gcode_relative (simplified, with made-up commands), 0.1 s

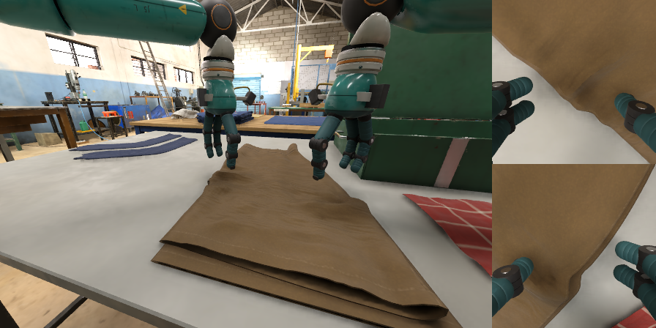R 481 -161 59, 1 3 -100, 51 -86 -2, 71, tips 0 -45 145, 12 44 146, -12 43 147. L 551 52 58, -1 0 -100, -87 -50 1, 72, tips 0 45 146, 12 -44 147, -12 -43 147. Base. Head 0 20. Camera 186 0 170, 94 0 -34, 0 -100 0

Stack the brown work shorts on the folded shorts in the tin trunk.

T1 G91 G1 X0.0 Y0.0 Z0.0 A0.1 B0.0 C-3.5 S69.4
T1 M100 (thumb) 0.0 1.9 -0.6
T2 G91 G1 X0.0 Y0.0 Z0.0 A0.1 B-0.1 C3.7 S64.9
